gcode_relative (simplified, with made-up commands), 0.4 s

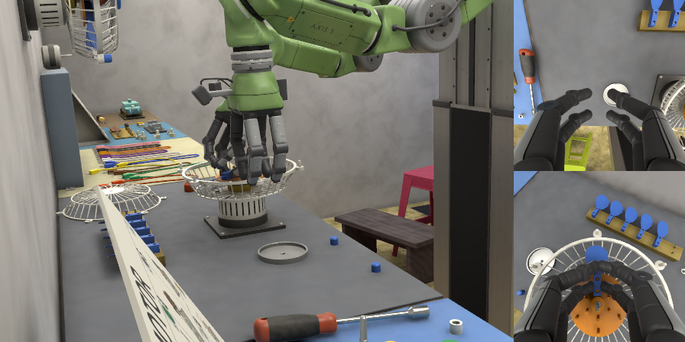R 493 17 124, 45 28 -85, 52 -85 0, 0, tips 18 -5 142, 18 5 142, -18 7 145, -18 -14 146. L 495 249 160, 0 0 -100, 1 -100 0, 21, tips 19 19 146, 18 -19 146, -18 -18 147, -18 19 146. Base. Camera 753 1069 355, -29 -93 -22, -95 31 -7

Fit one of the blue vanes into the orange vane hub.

T1 G91 G1 X0.1 Y-0.5 Z-0.7 A0.0 B0.0 C0.0 S10.2
T1 M100 (thumb) 0.0 -20.5 8.3
T1 M100 (index) 0.0 26.2 13.6
T1 M100 (middle) 0.0 24.8 14.2
T1 M100 (ring) 0.0 -24.3 12.8
T2 G91 G1 X0.0 Y0.0 Z0.0 A0.0 B0.0 C0.0 S21.9
